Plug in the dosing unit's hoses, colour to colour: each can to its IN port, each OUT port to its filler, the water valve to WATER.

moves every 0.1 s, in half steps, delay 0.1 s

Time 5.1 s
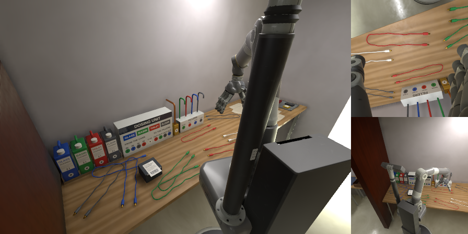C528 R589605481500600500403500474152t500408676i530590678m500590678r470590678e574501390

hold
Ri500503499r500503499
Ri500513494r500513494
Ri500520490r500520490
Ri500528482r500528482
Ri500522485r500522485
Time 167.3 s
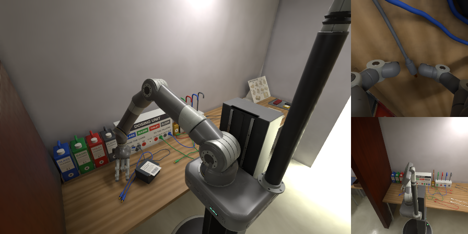C528 R410701446492599492520494402028t500473658i530625657m500525660r470625657e476558428

R501516499t500503500m500495500
Rt500504500m500495500
Rm500495500
Rt500504500m500495500
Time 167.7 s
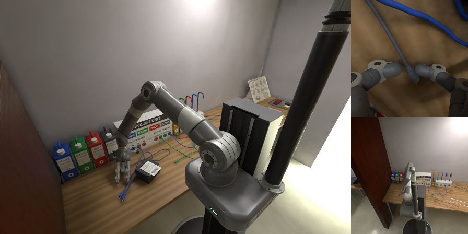C528 R410706447492599493518494402019t500476659i530625657m500518660r470625657e475561428

Rt500504499m500495500
Rt500505499m500495500
Rt500501499m500499499
Rt500505497i500497502m500492495r500497502
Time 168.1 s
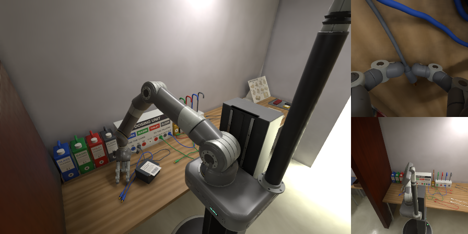C528 R410706447492599493518494402010t500480658i530625657m500513661r470625657e475561428

Rt500510495i500494505m500484491r500493506
Rt500513492i500493506m500479487r500493506
Ri500492506m500481489r500492506
Rt500512494i500492506m500483489r500492506
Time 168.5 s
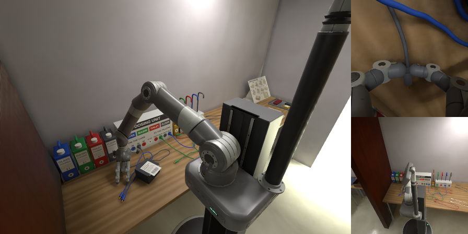C528 R410706447492599493518494402002t500483657i530620660m500508658r470620661e475561428

Ri500492506r500492506
Ri500492506m500482489r500492505
Rr500492505
R499498501t500513493i500492506m500478486r500492505
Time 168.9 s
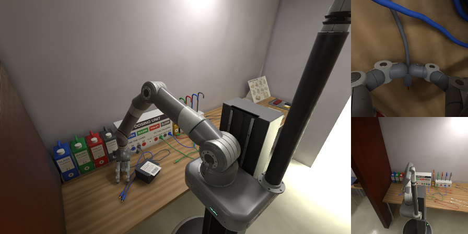C528 R410706446492599492518494402001t500485656i530617663m500508659r470610668e475561428

R499478501t500514492r500492505
R500454500t500515492i500492505m500477484r500492504
R501430499500506500500i500492505m500476483r500495502
R499422499500514500500t500516491i500493504m500475483r500497501
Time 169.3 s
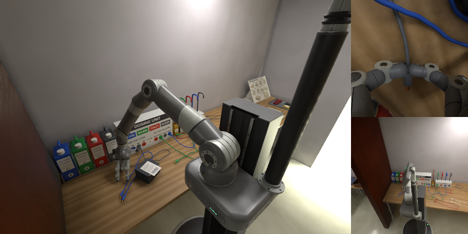C528 R410701446492599492518494402000t500485657i530610669m500508659r470601674e476557427

R496446496500526500500i500492505m500474482r500498501
R493478493499540499500
R490498492499548499500t500517489i500495503m500473480r500497501
R492504494500550500500
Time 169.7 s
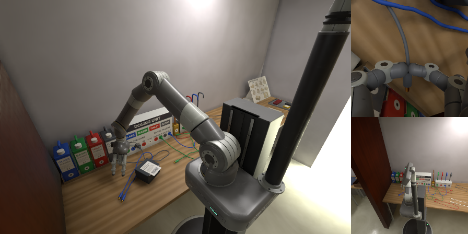C528 R410689446490599494498494400000t500485657i530601674m500508660r470597675e478548423

R493506493500548500500e476496468
R493506493500548500500
R492506491500548500500
R493506493500548500500
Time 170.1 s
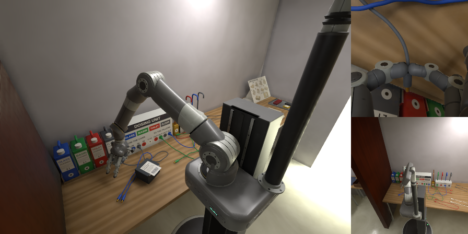C528 R408690444489599498460493408000t500485657i530599675m500508660r470595676e473547416

R492506497500548500500
R489508499500546500500
R478516514500536500500
R471524531500522500500
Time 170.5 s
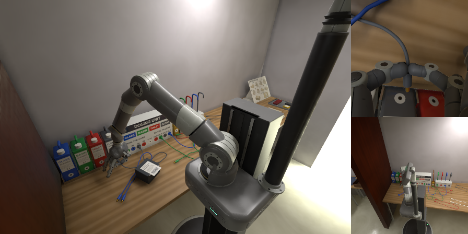C528 R406692443489599502429493429000t500485657i530599675m500508660r470595676e468548410

R470524538500512500500
R474518534
R486508518
hold
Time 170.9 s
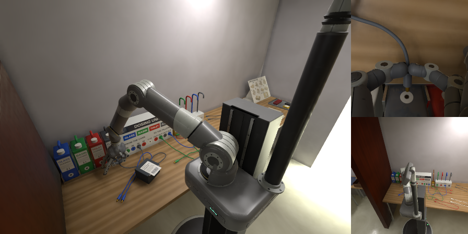C528 R400696450489599503422493438000t500485657i530599675m500508660r470595676e464557411

R500498500
hold
hold
R496498504497502500500
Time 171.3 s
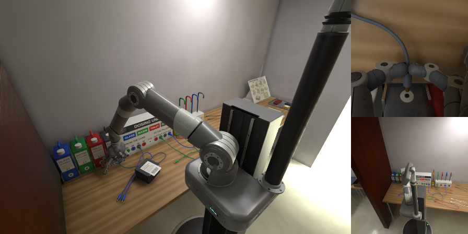C528 R399697452489599503422493438000t500485657i530599675m500508660r470595676e464557412

R491496508496504498500
R490498509496504498500
R490500509497504497500
R492502510
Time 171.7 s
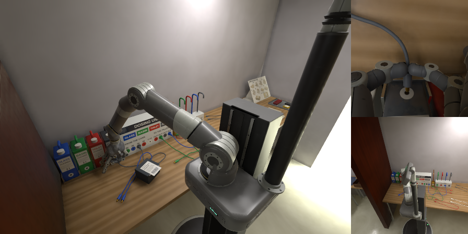C528 R397697453490599501421492440000t500485657i530599675m500508660r470595676e464559413

R491502511
R492504512
R495504510
R497500506
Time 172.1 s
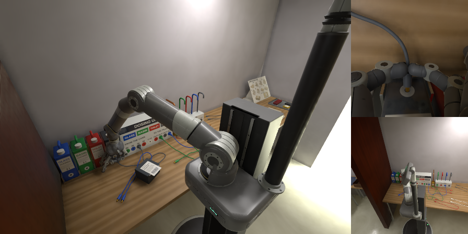C528 R395697456491600500420493441000t500485657i530599675m500508660r470595676e463563414

hold
hold
hold
R497496503501498501500
R497494503503496503500
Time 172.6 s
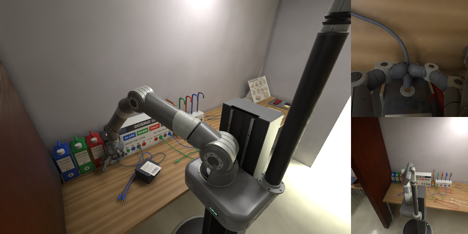C528 R395697456491600501420493440000t500485657i530599675m500508660r470595676e463563414

R497492503504496504500
R496490504504496504500
R494490505504494504500
R494490505506494503500
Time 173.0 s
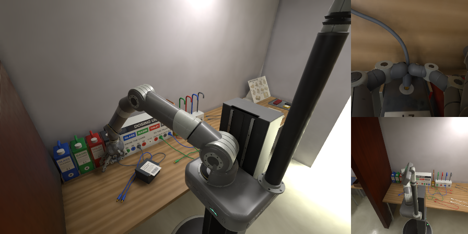C528 R395697456489599502422492438000t500485658i530599675m500508660r470595676e463561414

R491488505506496503500
R491486505504496504500
R490484509504494504500
R488484514506494503500
